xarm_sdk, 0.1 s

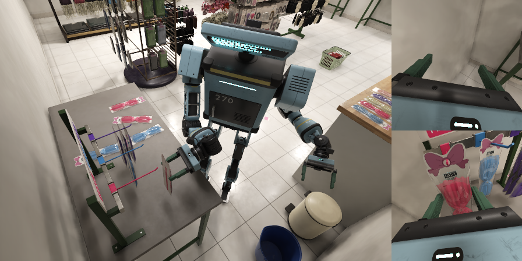R 549 -156 262, 72 -64 -26, -66 -75 0, 68. L 277 482 142, 96 -2 -28, -8 -98 -19, 110. Base. Camera 939 67 996, -64 -20 -74, -35 94 5
right.set_servo_cartesian([549.1, -155.7, 262.3, 179.0, -74.7, -40.3])
right.set_gripper_position(528)
left.set_servo_cartesian([276.8, 481.7, 141.5, -145.2, -70.2, -37.8])
left.set_gripper_position(850)
base.move(0.0, 0.0, 0.0)

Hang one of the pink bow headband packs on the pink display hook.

right.set_servo_cartesian([565.5, -165.3, 254.3, 178.8, -74.6, -39.8])
right.set_gripper_position(516)
left.set_servo_cartesian([276.9, 481.6, 141.5, -145.2, -70.2, -37.8])
base.move(-0.1, 0.0, 0.0)
